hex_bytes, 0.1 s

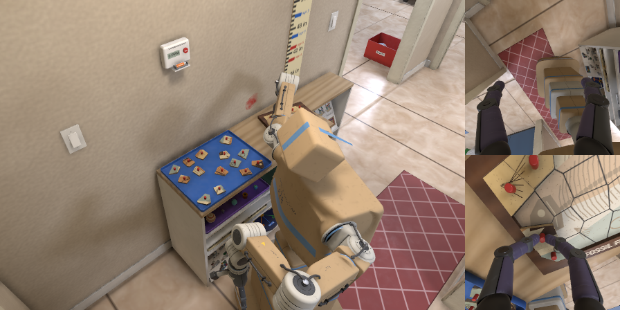R 287 1241 1518, 0 100 0, 100 0 -6, 6, tips 0 -12 146, 0 11 147. L 28 1105 490, -1 100 0, -31 0 95, 126, tips 0 75 146, 0 -74 147. Base. Camera 1286, 1 70 71, 100 -1 0

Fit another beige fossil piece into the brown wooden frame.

7FA800807800800800FFF800800800800800800800800800800800800000800800800800800800800800800
